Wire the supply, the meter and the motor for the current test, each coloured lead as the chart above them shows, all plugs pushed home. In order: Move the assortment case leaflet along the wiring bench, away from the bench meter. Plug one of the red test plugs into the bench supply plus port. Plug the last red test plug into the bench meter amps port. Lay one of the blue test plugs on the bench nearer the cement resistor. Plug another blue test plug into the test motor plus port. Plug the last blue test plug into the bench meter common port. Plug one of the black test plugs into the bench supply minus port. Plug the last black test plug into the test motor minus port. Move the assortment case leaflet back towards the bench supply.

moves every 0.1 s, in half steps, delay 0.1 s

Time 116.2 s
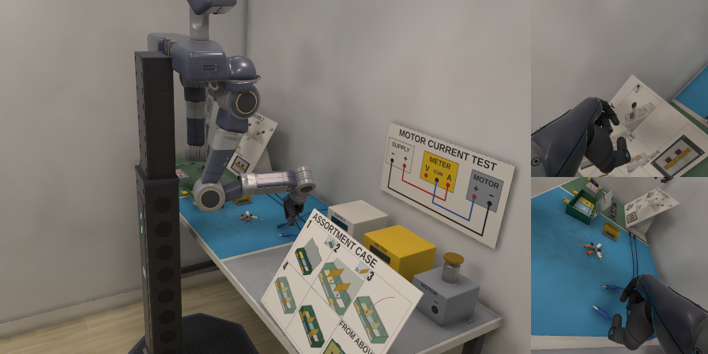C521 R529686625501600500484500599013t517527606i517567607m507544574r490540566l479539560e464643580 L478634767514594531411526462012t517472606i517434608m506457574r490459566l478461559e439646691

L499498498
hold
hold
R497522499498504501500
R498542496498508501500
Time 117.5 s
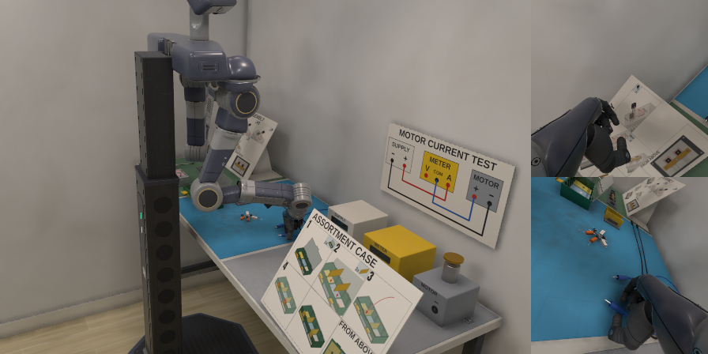C521 R529701624499600500491500600013t517527606i517567607m507544574r490540566l479539560e462642579 L478634767514594531411526462012t517472606i517434608m506457574r490459566l478461559e439646691

hold
hold
Rt500504500i500497501
Rt500505500i500496501
Ri500496501
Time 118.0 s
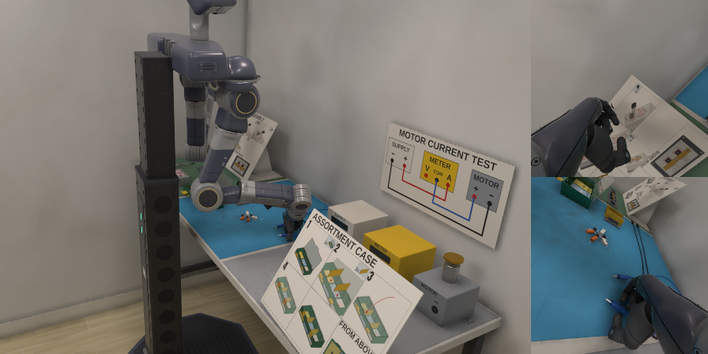C521 R529701624500600500491500600009t517530606i518564608m507544574r490540566l479539560e462642579 L478634767514594531411526462012t517472606i517434608m506457574r490459566l478461559e439646691

Ri500495500
Rt500502500i501495500
Ri501495500
Rt500502500i500495500
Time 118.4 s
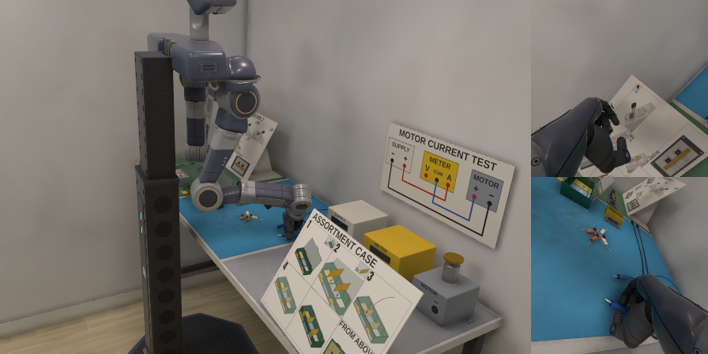C521 R529701624500600500491500600003t517533606i519559607m507544574r490540566l479539560e462642579 L478634767514594531411526462012t517472606i517434608m506457574r490459566l478461559e439646691

R497502499t500503500i500496500
Rt500503498i500497498
Rt501511494i502490494m500500498r500500497l500500498
Rt503518488i504484488m500500497
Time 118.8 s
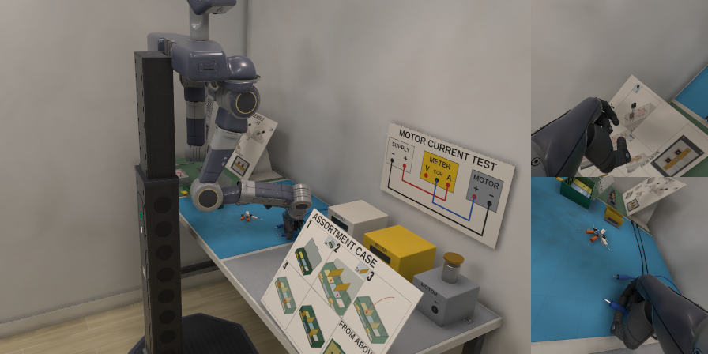C521 R529701624500600500491500600001t517535606i519556607m507544573r490540566l479539559e462642579 L478634767514594531411526462012t517472606i517434608m506457574r490459566l478461559e439646691

Rt503519488i504483488m500500497r500500497l501500497
Rt503520489i504481488m500500497r500500497
Rt502518490m500500497r500500497l501500498
Rm500500497r500500497l500500498
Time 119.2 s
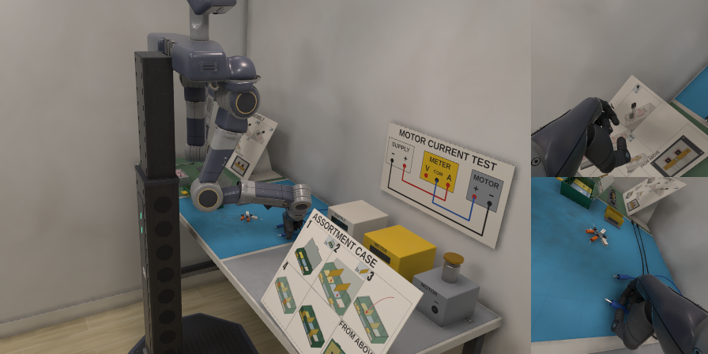C521 R529701624500600500491500600000t518537604i519556607m507544569r490540562l479540556e462642579 L478634767514594531411526462012t517472606i517434608m506457574r490459566l478461559e439646691

Ri504481487m500500497r500500497l500500498
hold
R501496497m500500497r500501497l500501498
R511468500505502496500
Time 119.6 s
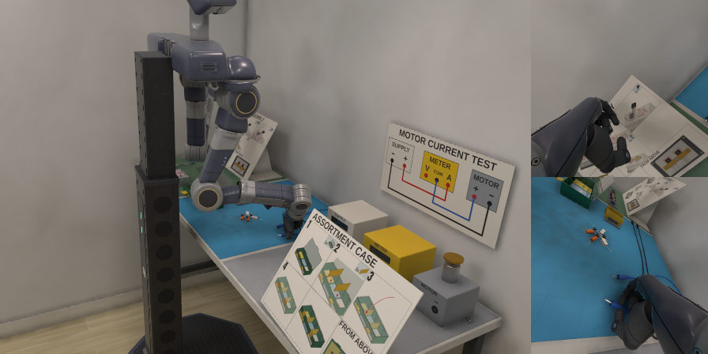C521 R529701624499600500491500600000t517536605i519556607m507544566r490540559l479540554e462642579 L478634767514594531411526462012t517472606i517434608m506457574r490459566l478461559e439646691

R523432503510506493500m500500497l500501498
R529406503513506490500
R531388502514508487500i504481486m500501498r499501499l500501499
R527382497514510487500
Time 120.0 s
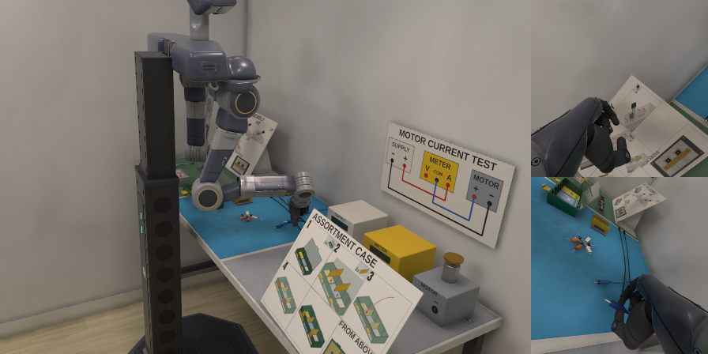C521 R536681625507599509496491600000t517536605i519556607m507544563r490541557l478541552e463642580 L478634767514594531411526462012t517472606i517434608m506457574r490459566l478461559e439646691

R525380492513514490500
R528386479508528494500t503518490r500502499l500500499
R536398467504544498500
R549428457502558506500
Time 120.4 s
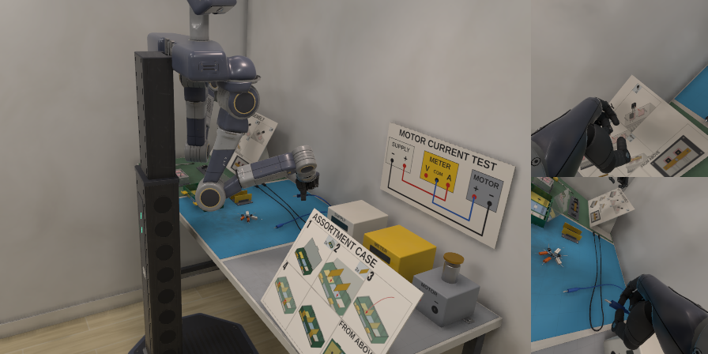C521 R543656621515598513517485597000t517537605i519556607m507545562r490543556l478542551e467644584 L478634767514594531411526462012t517472606i517434608m506457574r490459566l478461559e439646691

R559460449502566510500
R565480442503570512500
R565492438504572514500
R565500433505572511500
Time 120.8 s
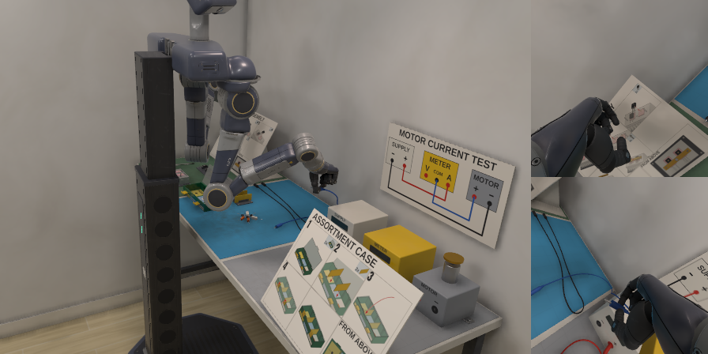C521 R557650609511599508565487575000t517537605i519556607m507545562r490543556l478541551e474645588 L478634767514594531411526462012t517472606i517434608m506457574r490459566l478461559e439646691

R563502428506570508500
R562504422505570507500
R562506415506572504500
R559506408505572502500
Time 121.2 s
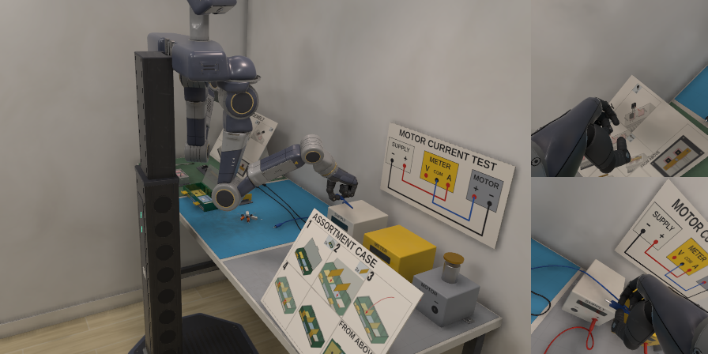C521 R571651592509599508595489529000t517537605i519556607m507545562r490543556l478541551e480646591 L478634767514594531411526462012t517472606i517434608m506457574r490459566l478461559e439646691

R556506401504572498500
R552506391502570495500
R548504387503568492500
R541502385500568489500
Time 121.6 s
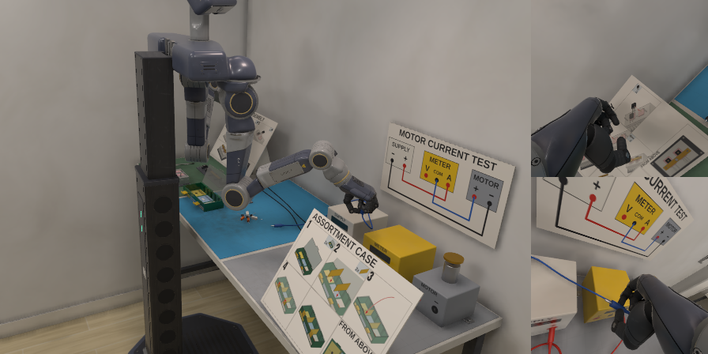C521 R583652568515599505596487475000t517537605i519556607m507545562r490543556l478541551e489646593 L478634767514594531411526462012t517472606i517434608m506457574r490459566l478461559e439646691

R535500383497564488500
R528500382496560486500
R523502380494558485500t503518491i504480485
R519506379491554484500
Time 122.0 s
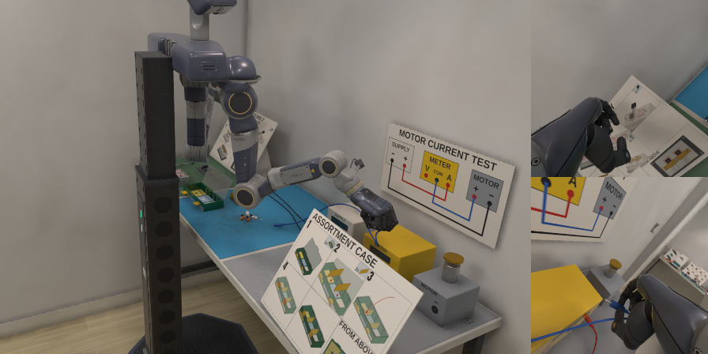C521 R591652541525597494572478434000t517536605i519556607m507545562r490543556l478541551e498644594 L478634767514594531411526462012t517472606i517434608m506457574r490459566l478461559e439646691

R516514383489548485500
R511534387491542489500
R507558399493536494500
R504586427497526503500
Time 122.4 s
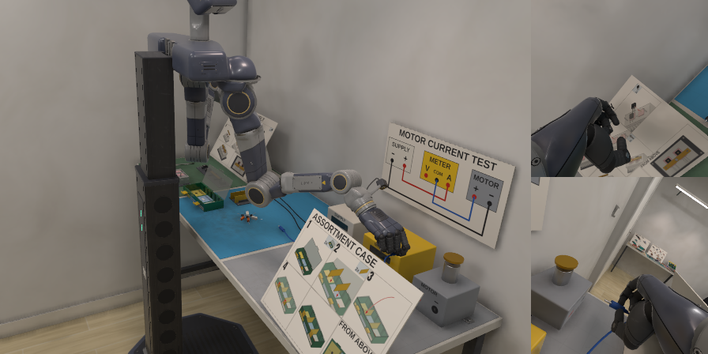C521 R594660516528594480545469416000t517536605i519556607m507545562r490543556l478541551e508642594 L478634767514594531411526462012t517472606i517434608m506457574r490459566l478461559e439646691

R499608457503514512500
R492614482508506514500
R486610497511502515500
R485588506508500514500
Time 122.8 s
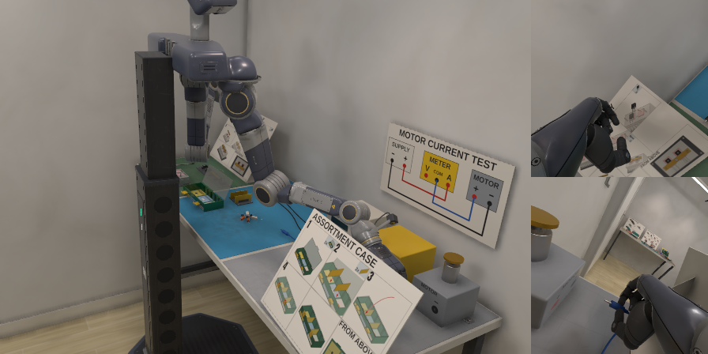C521 R592684510517597484541478411000t517536605i519556607m507545562r490543556l478541551e512640592 L478634767514594531411526462012t517472606i517434608m506457574r490459566l478461559e439646691

R486562508507500510500
R492532506
hold
hold
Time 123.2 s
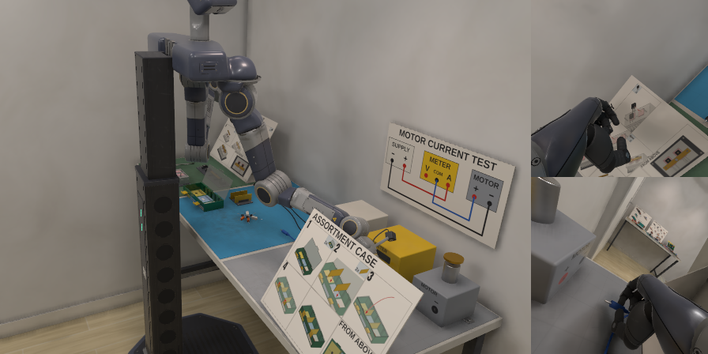C521 R591693511513598487542483411000t517536605i519556607m507545562r490543556l478541551e512640591 L478634767514594531411526462012t517472606i517434608m506457574r490459566l478461559e439646691

R497500499
R501500502
R521498513500502500500
R541498526500504500500
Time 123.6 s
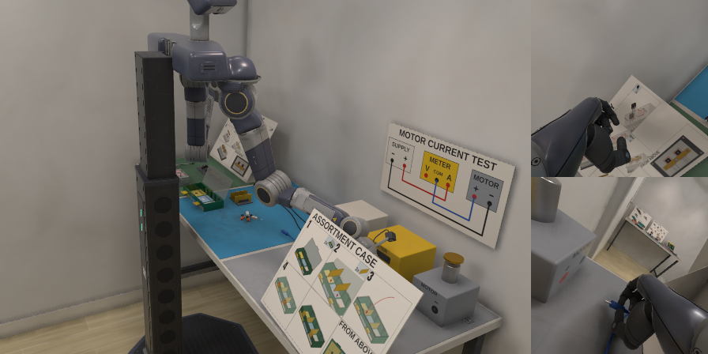C521 R593693512513598487541483411000t517536605i519556607m507545562r490543556l478541551e514640591 L478634767514594531411526462012t517472606i517434608m506457574r490459566l478461559e439646691

R549498529500504500500
R547498528500504500500
R535498522e529484507
R524498516
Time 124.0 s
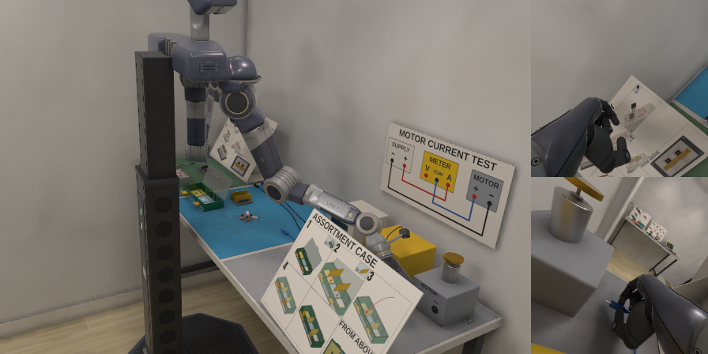C521 R603693518512598487539483409000t517536605i519556607m507545562r490543556l478541551e521636592 L478634767514594531411526462012t517472606i517434608m506457574r490459566l478461559e439646691

R516498513t504518491i504480484
R512498508
R506498504
hold
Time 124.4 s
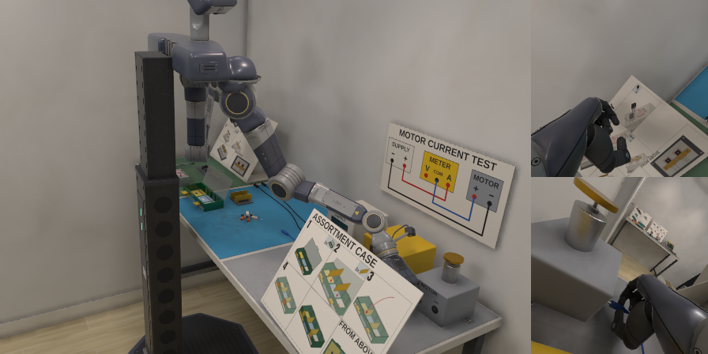C521 R606693520512598487539483409000t518536605i519556607m507545562r490543556l478541551e523635593 L478634767514594531411526462012t517472606i517434608m506457574r490459566l478461559e439646691

hold
hold
R501498502
R504496505501502497500
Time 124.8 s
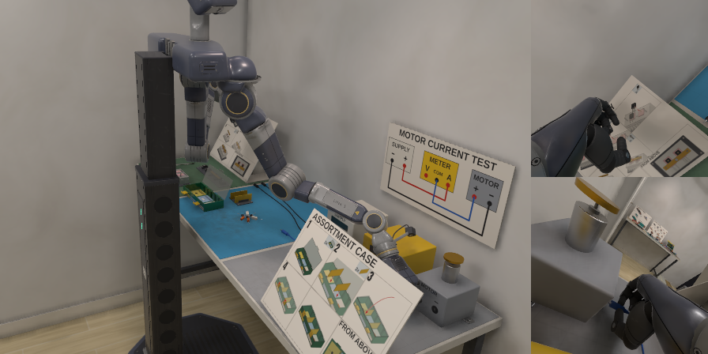C521 R606693520512598487539483410000t518536605i519556607m507545562r490543556l478541551e523635593 L478634767514594531411526462012t517472606i517434608m506457574r490459566l478461559e439646691

R504496505
R503498503
R503498503
R503498503
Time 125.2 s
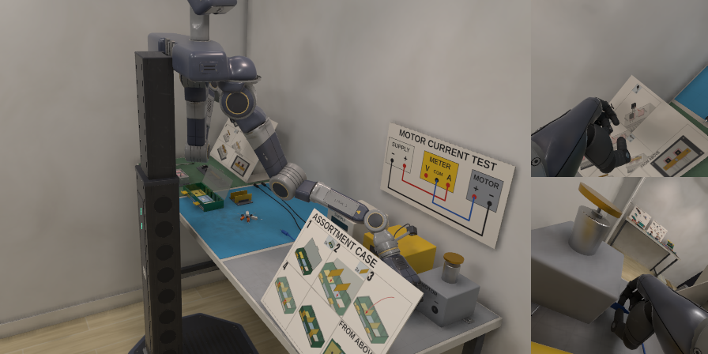C521 R607692521513598487538483409000t518536605i519556607m507545562r490543556l478541551e524634593 L478634767514594531411526462012t517472606i517434608m506457574r490459566l478461559e439646691

hold
R500498500
hold
hold
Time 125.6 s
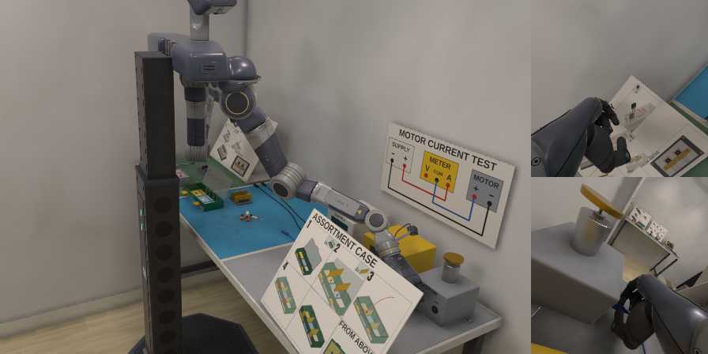C521 R608692521513598487538483409000t518536605i519556607m507545562r490543556l478541551e524634593 L478634767514594531411526462012t517472606i517434608m506457574r490459566l478461559e439646691

R501498502
R504498505
R508498508
R510498509
R511496511
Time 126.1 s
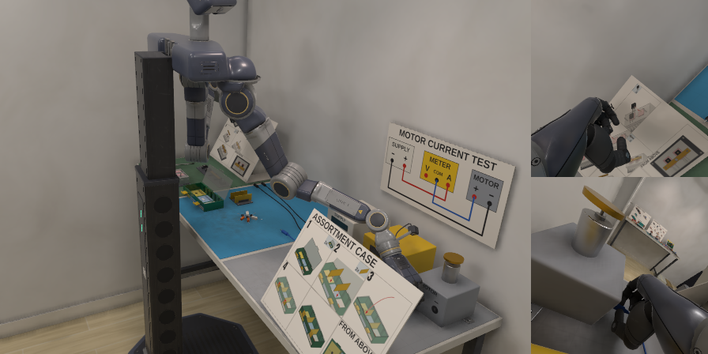C521 R609692522513598487538483409000t517536605i519556607m507545562r490543556l478541551e525634592 L478634767514594531411526462012t517472606i517434608m506457574r490459566l478461559e439646691

R508498509
R511498511t505517492i505480483
R513498510
R515496511
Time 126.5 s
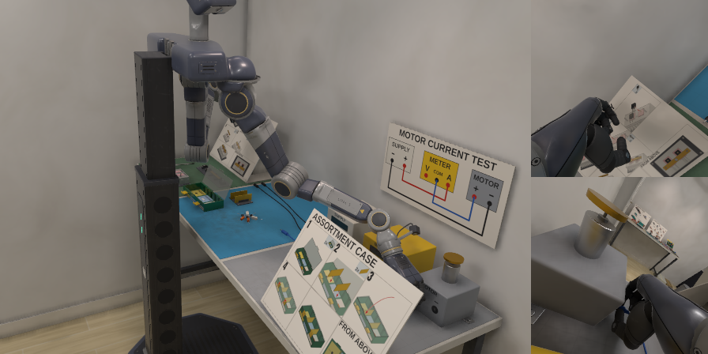C521 R609693522513598487537483409000t517536605i519556607m507545562r490543556l478541551e526633592 L478634767514594531411526462012t517472606i517434608m506457574r490459566l478461559e440646691

hold
R514496513
R515494515
R515494515
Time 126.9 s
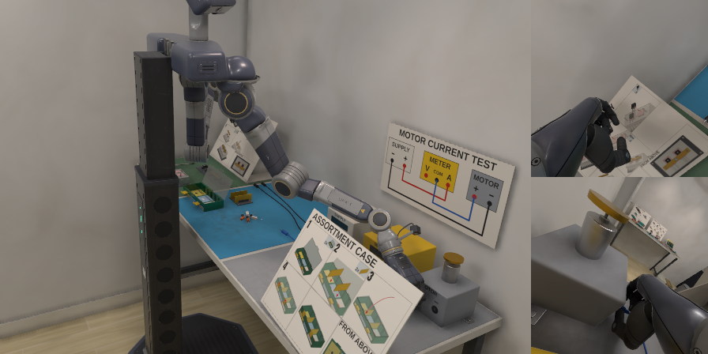C521 R610692523512598487537483409000t517536605i519556607m507545562r490543556l478541551e526633592 L478634767515594531411526463012t517472606i517434608m506457574r490459566l478461559e440646691

hold
R516496517
R518496516t504519488i505481487
hold
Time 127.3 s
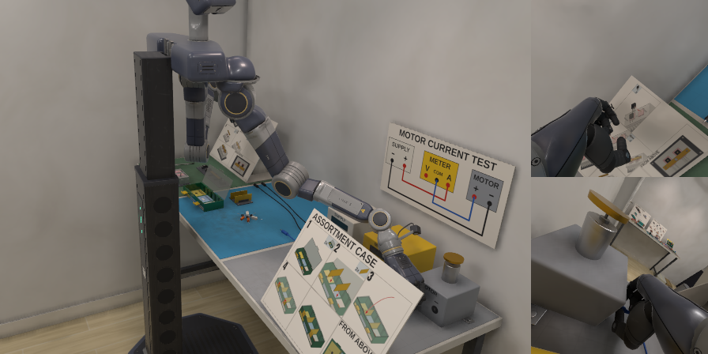C521 R610693523513598487537484408000t516537605i519556608m507545562r490543556l478541551e526633592 L478634766515594531411526463012t517472606i517434608m506457574r490459566l478461559e440646691

hold
hold
R512496512
hold
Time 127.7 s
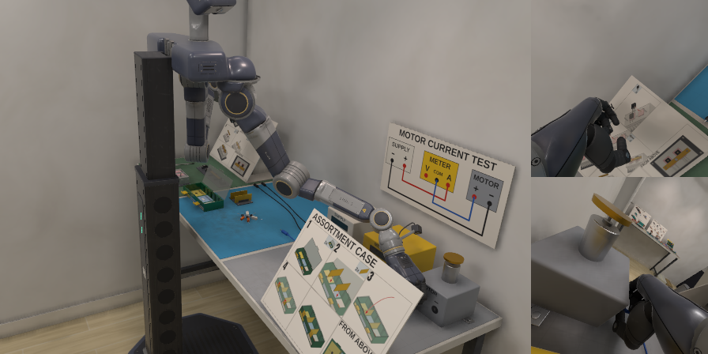C521 R611692523513598487537483409000t515537605i518557608m507545562r490543556l478541551e526633592 L478634767514594531411526462012t517472606i517434608m506457574r490459566l478461559e439646691

Rt504514492i504484490
R506496508t501505497i501494497
R500496506t500499500i500501500
R498498505t500498500i500501500
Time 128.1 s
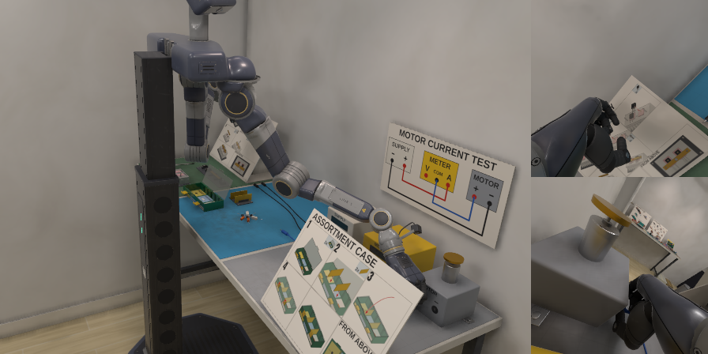C521 R611692523513598487538483409000t515537605i518558609m507545562r490543556l478541551e526633593 L478634767514594531411526462012t517472606i517434608m506457574r490459566l478461559e439646691

R497498503t500496500i500502499
Rt500495501i500502499
R496498500t501492502i499508498m500499505r500498504l500499504
R495488498i499508498m500498507r500499504l500499503
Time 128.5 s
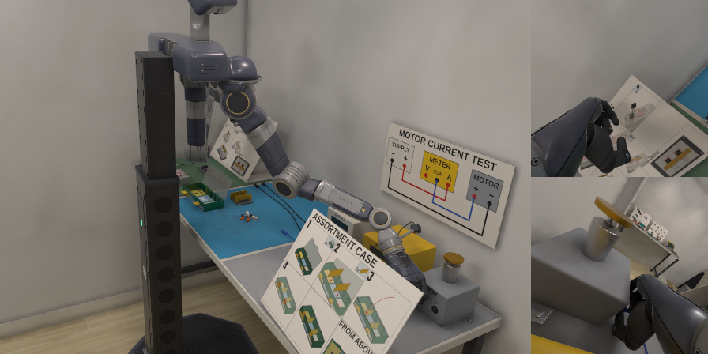C521 R611692524513598487538483409008t515531606i518563608m507545563r490542557l478541551e526633593 L478634767514594531411526462012t517472606i517434608m506457574r490459566l478461559e439646691

R493478499t502497500i500505499m500498508r500498507l501498505
R490464498t501499500i500500501m499500506l501500503
R486452493i500498501m499501505r500500504l500500503
R480444489r500500502l500500503
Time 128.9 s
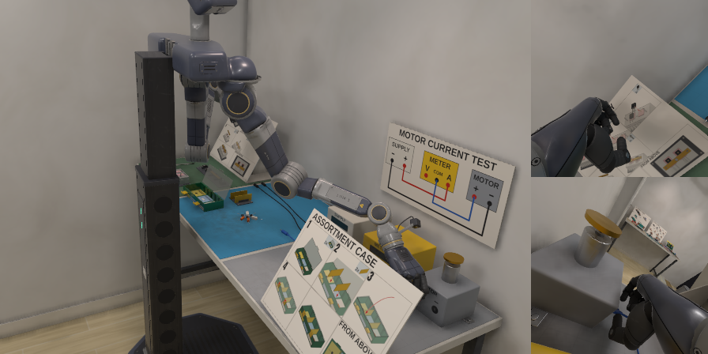C521 R609685523513598487538483409012t517528606i517567608m506543573r490541563l478540556e524634594 L478634767514594531411526462012t517472606i517434608m506457574r490459566l478461559e439646691

R475442487r500500502l500500502
R477450486
R480464489r500500501l501500501
R487480495
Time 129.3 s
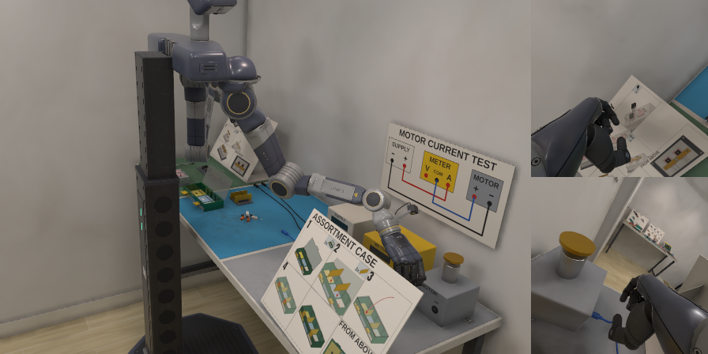C521 R604674520513598487538483409013t517527607i517567608m506544574r490541565l478540559e522635595 L478634767514594531411526462012t517472606i517434608m506457574r490459566l478461559e439646691

hold
Rl500499501
R499500498
hold
R494496502500498500500
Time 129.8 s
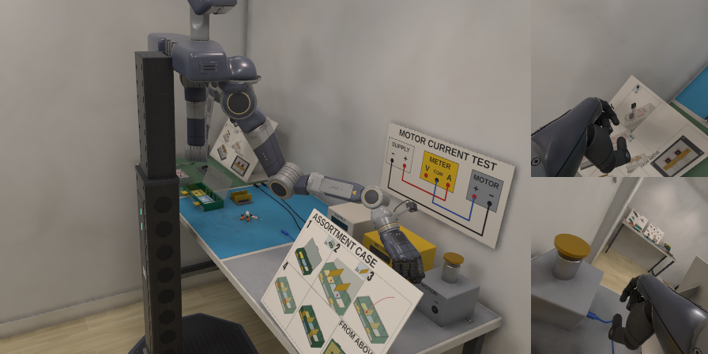C521 R604673520513598487538483409013t517527607i517567608m506544574r490541566l479539560e522635595 L478634767514594531411526462012t517472606i517434608m506457574r490459566l478461559e439646691

R478486525500490500500
R461474551499480498500
R443474576498470494500
R430482590497462493500
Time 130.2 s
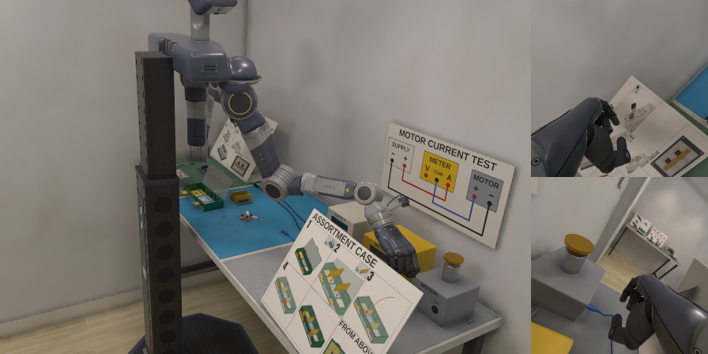C521 R598670528516598488547482414013t517527607i517567608m506544574r490541566l479539560e508641598 L478634767514594531411526462012t517472606i517434608m506457574r490459566l478461559e439646691

R424488597494456492500
R425492599494452492500
R425498599494452492500
R425500601494450492500
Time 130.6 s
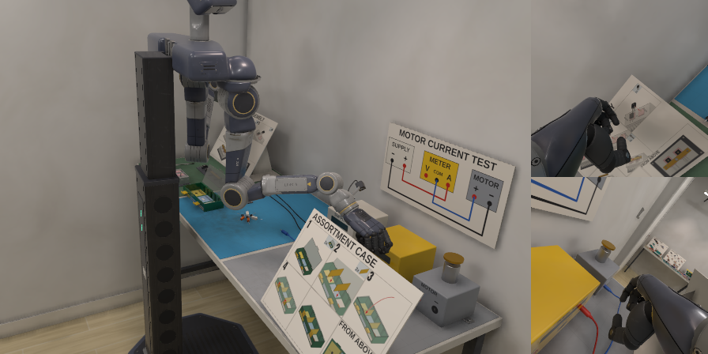C521 R582667550525596489572474436013t517527607i517567608m506544574r490541566l479539560e472645587 L478634767514594531411526462012t517472606i517434608m506457574r490459566l478461559e439646691

R425502601493448494500
R425504601495448498500
R427506600496446502500e414438425
R426508598496446506500e440438423
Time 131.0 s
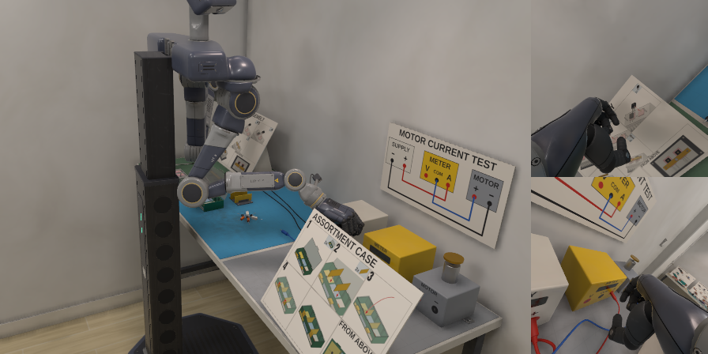C521 R566668572532595495590468469013t517527607i517567608m506544574r490541566l479539560e447633571 L478634767514594531411526462012t517472606i517434608m506457574r490459566l478461559e439646691

R428510598498446512500
R429512599498448516500
R431514599496448521500
R431518599497450523500
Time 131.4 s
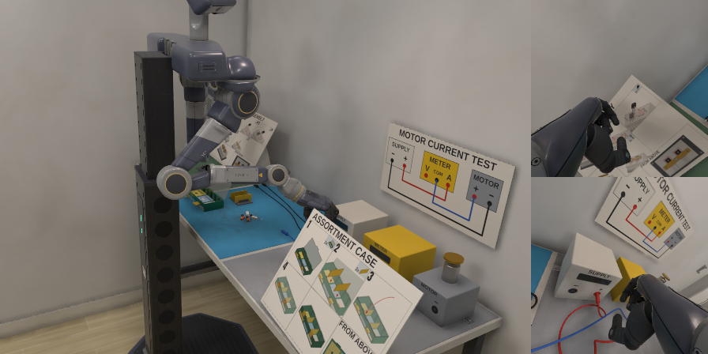C521 R550670595523597503597477509013t517527607i517567608m506544574r490541566l479539560e443624556 L478634767514594531411526462012t517472606i517434608m506457574r490459566l478461559e439646691

R432524600494452522500
R433528598493454520500e551512472
R436536590494458516500e551518483
R444544578494464511500
